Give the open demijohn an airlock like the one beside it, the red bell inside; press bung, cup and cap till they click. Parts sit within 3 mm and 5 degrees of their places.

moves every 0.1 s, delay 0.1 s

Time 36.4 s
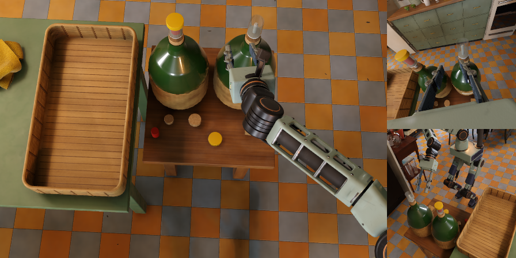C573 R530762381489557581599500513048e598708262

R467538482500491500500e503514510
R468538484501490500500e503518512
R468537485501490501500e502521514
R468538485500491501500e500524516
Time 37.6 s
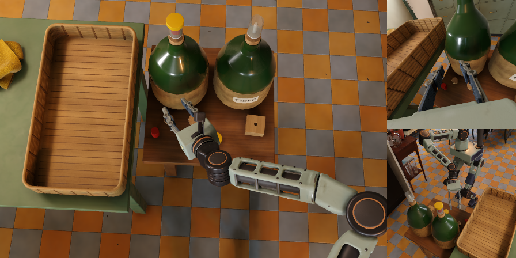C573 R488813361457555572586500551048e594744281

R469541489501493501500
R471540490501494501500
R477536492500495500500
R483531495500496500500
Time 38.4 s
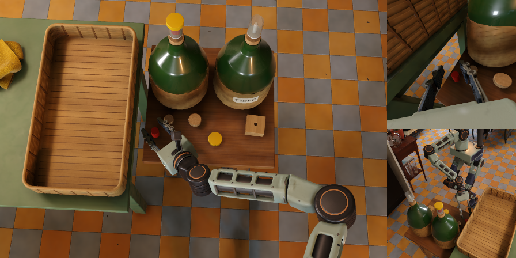C573 R473838356449554567580500561048e586766286

R501500500
hold
hold
hold
R501504500
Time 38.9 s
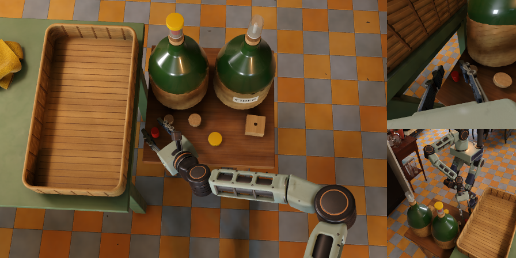C573 R473838356449554567580500561048e586766286

R502509501
R502513501500499500500
R501514501
R501511500
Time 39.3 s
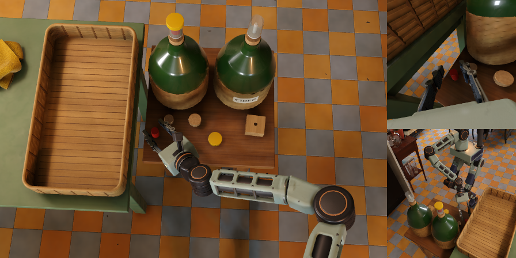C573 R473843356448554567579500561048e586770286

R500507499500500500471
R500503500
R500502501
hold
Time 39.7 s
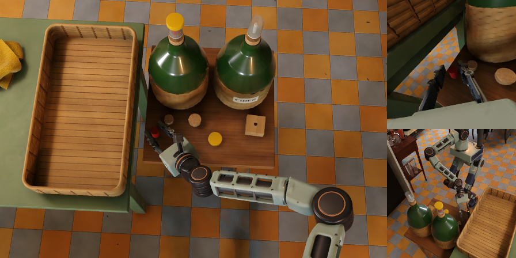C573 R474845356448554567579500561027e586772286

hold
hold
hold
R500500499500500500494
hold
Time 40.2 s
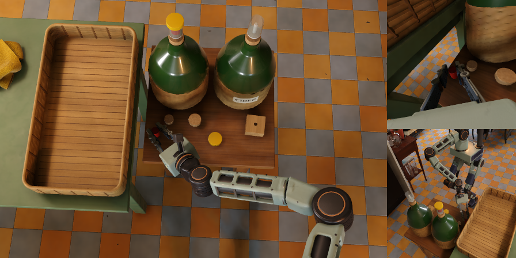C573 R474845356448554567579500561024e586772286

R500500500
hold
R500496500
R500489500
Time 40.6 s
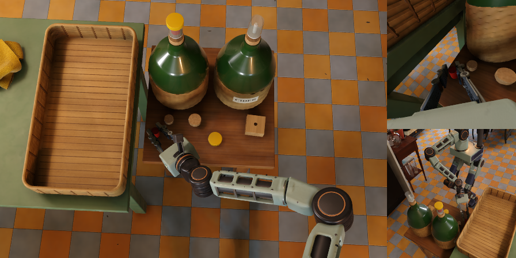C573 R473845356448554567579500561024e586772286

R503477502
R507463505500501500500
R512455507
R517452510499502500500e512458494
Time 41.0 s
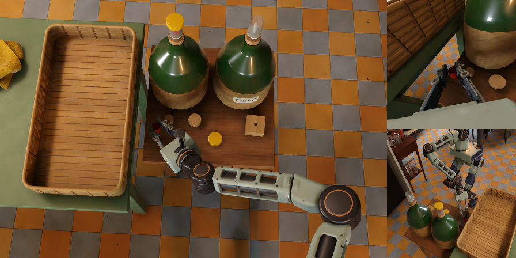C573 R477830358449554567580500560024e589759285

R519452512500502500500e512456491
R521453513500502500500e509454489
R522453513500503500500
R523453514500503500500
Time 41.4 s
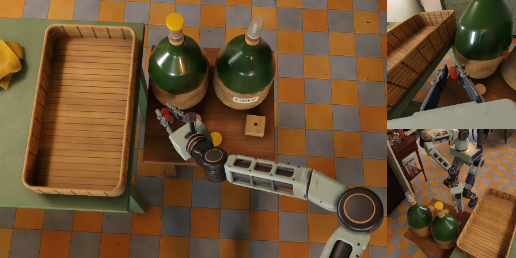C573 R486809363452554569582500557024e594739281

R523454515500502500500
R524454516500503500500
R525454516500503500500
R525456516500503499500
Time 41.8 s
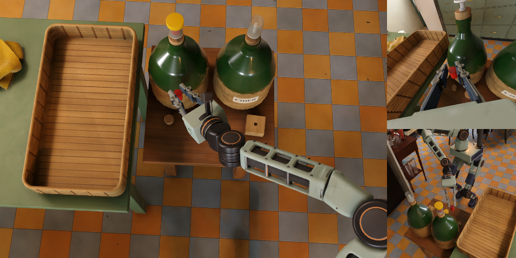C573 R496789370454554571584501554024e593718272

R526457516500503500500
R525460515500503500500
R525461515500503500500e480463478
R522463515500503500500e498485487
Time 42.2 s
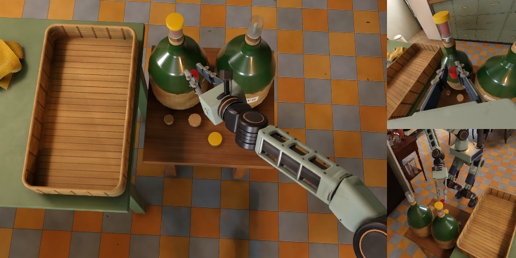C573 R508770377457554573586500551024e586699261

R521466514500503500500e516505495
R525465515500503500500
R526462516500503500500
R528460518500503500500
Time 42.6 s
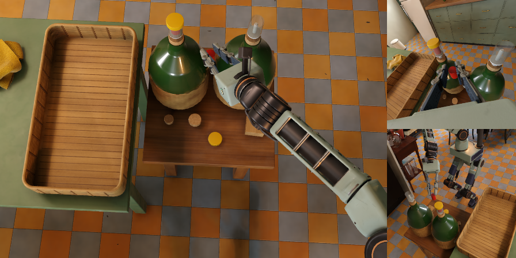C573 R518753384461554575589500546024e594702260

R531461520500503500500
R534464522501503500500
R537470523501504500500
R537480523501504500500
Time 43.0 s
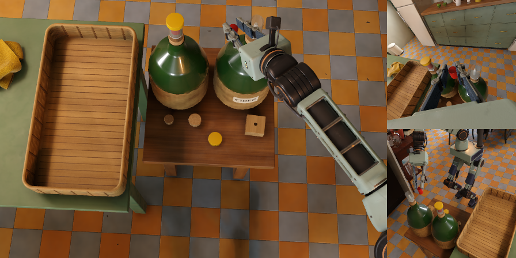C573 R535737394465554577591500541024e597708262

R532491521500503500500
R523500516500503500500
R514505509
R506504504
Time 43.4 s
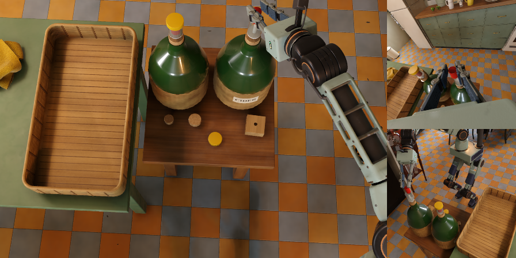C573 R544737400467554577592500539024e598712265

hold
hold
hold
R501506499
R501512498
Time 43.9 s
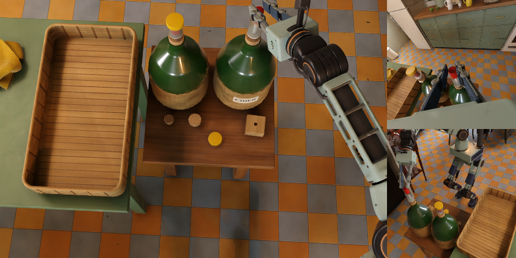C573 R544737400468554578592500538024e598712265

R501517499
R500519500
R500517500
R500511500
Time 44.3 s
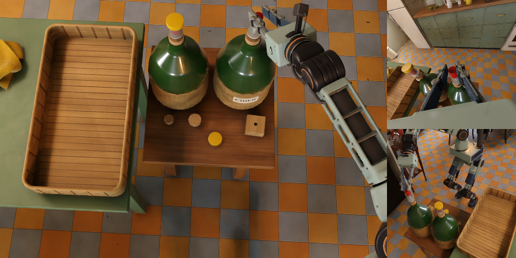C573 R545745400468554578592500538024e600714265

hold
hold
hold
hold
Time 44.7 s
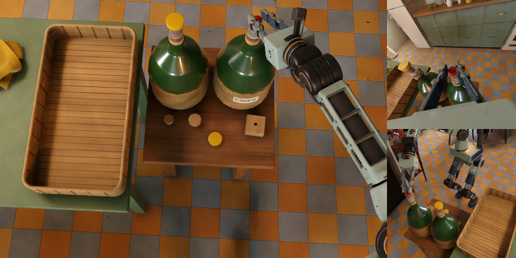C573 R545747400468554578592500538024e600714265

R500499500500500500513
hold
hold
hold
hold
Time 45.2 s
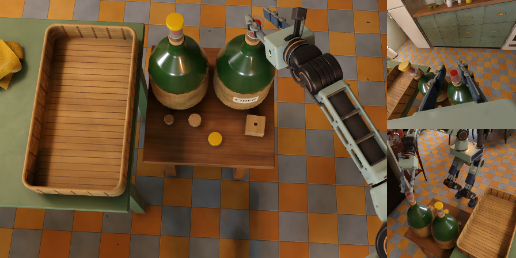C573 R545747400468554578592500538037e600714265

hold
hold
hold
hold
